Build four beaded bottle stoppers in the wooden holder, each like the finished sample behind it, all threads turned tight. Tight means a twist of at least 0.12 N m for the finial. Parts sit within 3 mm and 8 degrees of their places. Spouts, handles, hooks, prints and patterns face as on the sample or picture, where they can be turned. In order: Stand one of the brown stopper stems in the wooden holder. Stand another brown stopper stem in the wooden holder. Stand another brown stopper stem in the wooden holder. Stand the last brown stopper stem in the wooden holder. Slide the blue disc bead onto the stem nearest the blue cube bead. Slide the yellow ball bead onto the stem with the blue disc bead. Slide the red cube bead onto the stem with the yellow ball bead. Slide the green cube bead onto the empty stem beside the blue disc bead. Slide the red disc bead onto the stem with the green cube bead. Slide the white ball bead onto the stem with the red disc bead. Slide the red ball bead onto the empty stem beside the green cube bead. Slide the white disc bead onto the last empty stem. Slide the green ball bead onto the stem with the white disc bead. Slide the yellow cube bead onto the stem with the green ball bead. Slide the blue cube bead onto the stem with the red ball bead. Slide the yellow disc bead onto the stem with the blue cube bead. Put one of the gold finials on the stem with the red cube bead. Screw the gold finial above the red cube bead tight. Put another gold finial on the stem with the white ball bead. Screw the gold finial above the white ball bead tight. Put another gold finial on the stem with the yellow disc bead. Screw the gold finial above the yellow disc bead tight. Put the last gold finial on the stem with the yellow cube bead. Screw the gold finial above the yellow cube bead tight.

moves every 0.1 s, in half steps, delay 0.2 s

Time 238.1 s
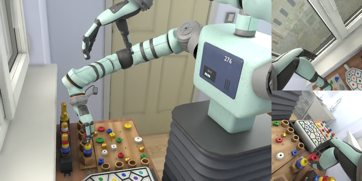C526 R466641435500600500544500410017t512524604i520553605m505553605e495593513 L488543382500600500593500537081t513510603i518411604m503410605e565509339

R502516499
R502518499
R502522499
R502518501
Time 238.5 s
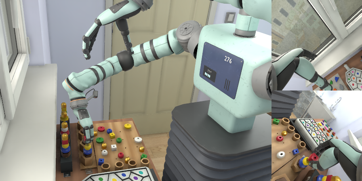C526 R466646435500600500544500410017t512524604i520553605m505553605e496595512 L488543382500600500593500537081t513510603i518411604m503410605e565509339

R504510501
R502502499
R502498499
hold
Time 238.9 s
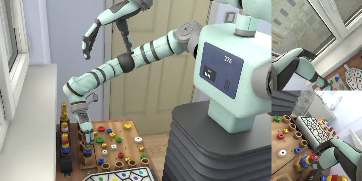C526 R466649435500600500544500410017t512524604i520553605m505553605e497596512 L488543382500600500593500537081t513510603i518411604m503410605e565509339

hold
Rt500507498i500496499m500496498
Rt500502500i500499500m500499500
Rt500499500i500501500m500501500
Rt500499500i500502500m500501500
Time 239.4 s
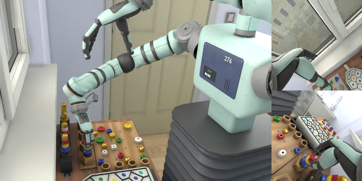C526 R466649435500600500544500410017t512524604i520553605m505553605e497596512 L488543382500600500593500537081t513510603i518411604m503410605e565509339

Rt500498500i500502500m500502500
Rt500498500i500503500m500503500
Rt500495500i500506500m500507500
Rt500494500i500508500m500508500
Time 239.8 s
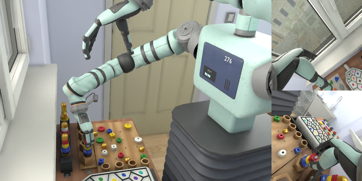C526 R466649435500600500544500410021t512522604i520555605m506555605e497596512 L488543382500600500593500537081t513510603i518411604m503410605e565509339

hold
hold
hold
hold
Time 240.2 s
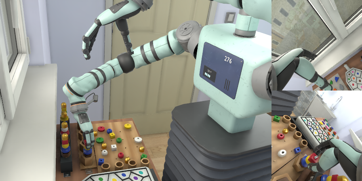C526 R466649435500600500544500410034t512516604i520563605m506563605e497596512 L488543382500600500593500537081t513510603i518411604m503410605e565509339

Rt501499500
hold
R502494499
R502484501
R502476501
R504478501500498500500
R511484501500496500500
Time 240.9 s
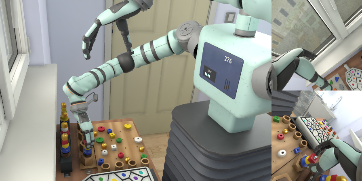C526 R466647435500600500544500410036t513515604i520563605m506563605e496595512 L488543382500600500593500537081t513510603i518411604m503410605e565509339

R528494503500492500500
R547504505500484500500
R565524509500476500500
R578542511500472500500
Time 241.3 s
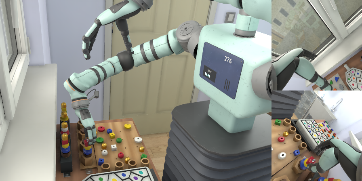C526 R469645435500600500547500412036t513515604i520563605m506563605e496595514 L488543382500600500593500537081t513510603i518411604m503410605e565509339

R580552511499472498500
R580556511499472498500
R584546511500470500500
R589530512500468500500
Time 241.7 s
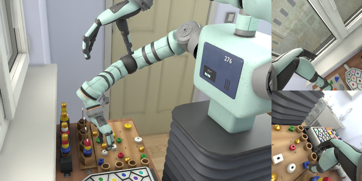C526 R484654438500600500563500423036t513515604i520563605m506563605e501601517 L488543382500600500593500537081t513510603i518411604m503410605e565509339

R593514511500468500500
R593502511500468500500
R587498513501468498500
R576498512501472498500e510512499
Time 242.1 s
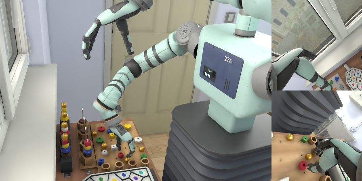C526 R506662440499600500582501442036t513515604i520563605m506563605e507606520 L488543382500600500593500537081t513510603i518411604m503410605e565509339

R552496508500480500500e510512497
R530496504500490500500
R515498500499496498500
hold
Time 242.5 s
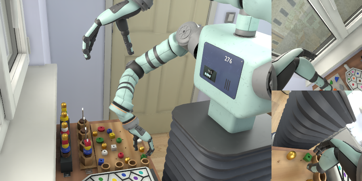C526 R520661443499600500591501458036t513515604i520564605m506563605e508608520 L488543382500600500593500537081t513510603i518411604m503410605e565509339

hold
hold
R502508501500498500500t500502500i500498500m500499500
R504520501500496500500t500507499i500496499m500497499
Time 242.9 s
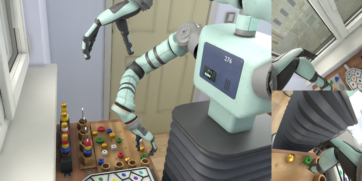C526 R521662443500600500591500459036t513515604i520564605m506563605e509608520 L488543382500600500593500537081t513510603i518411604m503410605e565509339

R504526501t500502500i500499500m500499500
R502526499
R500520500501498502500i500501500
R501514502
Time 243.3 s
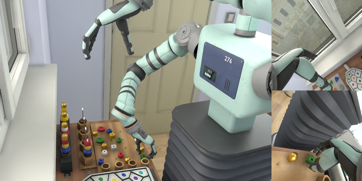C526 R521667443501600500592499461030t513519604i520561605m506562605e510610519 L488543382500600500593500537081t513510603i518411604m503410605e565509339

R502506501500500500500
hold
hold
Rt500503500i500498500m500497500
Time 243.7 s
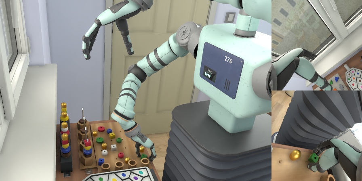C526 R521669443500600500592500462032t513517604i520562605m506562605e511612518 L488543382500600500593500537081t513510603i518411604m503410605e565509339

Rt500505500i500492500m500495500
Ri500491500m500495500
Rt500504500i500496500m500495500
Rt500504500i500496500m500495500
Rt500504500m500495500
Rt500500499i499500500m500499500
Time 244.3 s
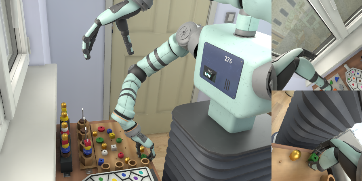C526 R521669443500600500592500462021t513522604i520555605m506556605e511612518 L488543382500600500593500537081t513510603i518411604m503410605e565509339

Rt500504499i499499499m500499499
Rt501509498i499497499m500497498
Rt501510498i500495499
R502496499m499496499
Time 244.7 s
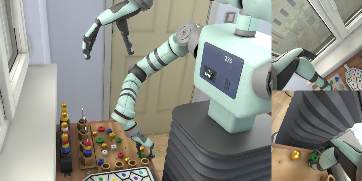C526 R521669443500600500592500462019t513523604i520554605m506554605e511612518 L488543382500600500593500537081t513510603i518411604m503410605e565509339

R500484500t500510497i499494498m499495498
R498468501500502500500
R484442502500508500500
R468422505500514500500
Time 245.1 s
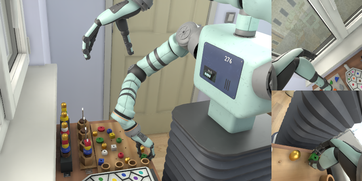C526 R521667443500600500592500461017t513525604i520553605m505554605e510610519 L488543382500600500593500537081t513510603i518411604m503410605e565509339

R455416509500520500500
R441418513500524500500
R431426513500528500500
R425436513500532500500
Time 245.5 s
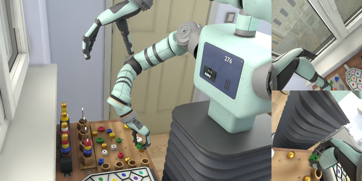C526 R512651444500600500587500450016t512524604i519553605m505554605e503600525 L488543382500600500593500537081t513510603i518411604m503410605e565509339

R419458515500534500500
R416478513500536500500
R417490515500536500500
R417496515500536500500
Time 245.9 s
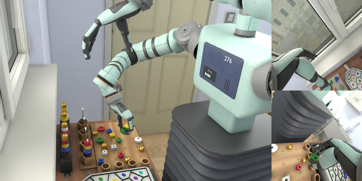C526 R497640447500600500574500433016t512524604i519553605m505554605e501593529 L488543382500600500593500537081t513510603i518411604m503410605e565509339

R415498516501536502500
R417498515501534502500
R423498514501532502500
R430498511501530502500
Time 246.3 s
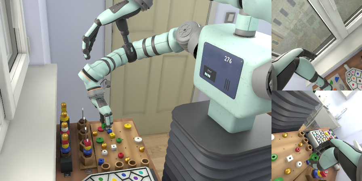C526 R478640450501600500553500415016t512524604i519553605m505554605e500590530 L488543382500600500593500537081t513510603i518411604m503410605e565509339

R451498510501522502500
R473498506501514502500
R490496501
hold
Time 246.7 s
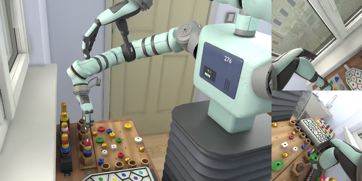C526 R462640453501600500533500405016t512524604i519553605m505554605e499589528 L488543382500600500593500537081t513510603i518411604m503410605e565509339

R502498499
hold
hold
R504502499500502500500
R506506498
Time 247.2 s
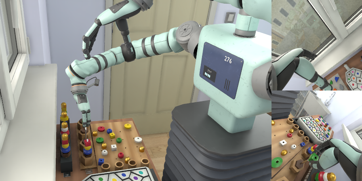C526 R461640453500600500531500405016t512524604i519553605m505554605e499589528 L488543382500600500593500537081t513510603i518411604m503410605e565509339

R504510499
R504512499
R504516499
R502518499
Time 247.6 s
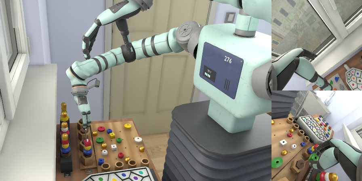C526 R461642453500600500530500405016t512524604i519553605m505554605e499590528 L488543382500600500593500537081t513510603i518411604m503410605e565509339

R502524501
R502532501
R502534499
R502534499
